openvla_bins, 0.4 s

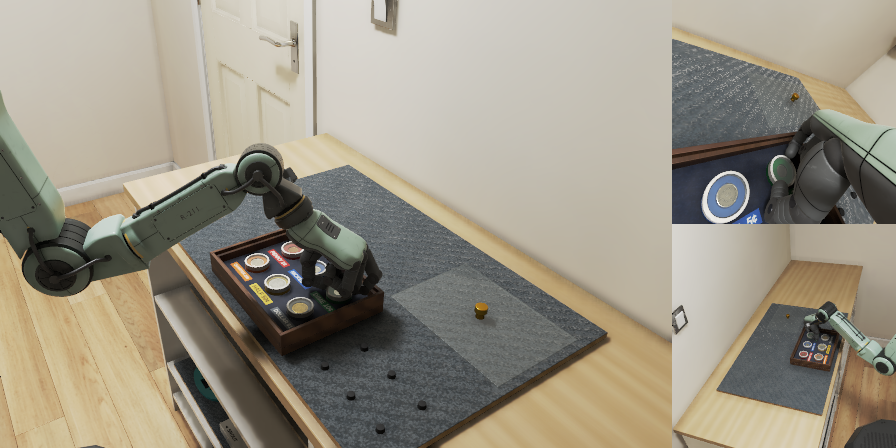R 5 119 1015, -1 85 52, 97 14 -22, 23, tips 22 27 129, 23 84 130, 8 54 77, -14 51 69. Base. Camera 674, 1 -85 -52

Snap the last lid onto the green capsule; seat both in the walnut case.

128 127 128 128 128 128 58 127 125 128 128 131 128 128 128 130 128 127 130 128 128 128
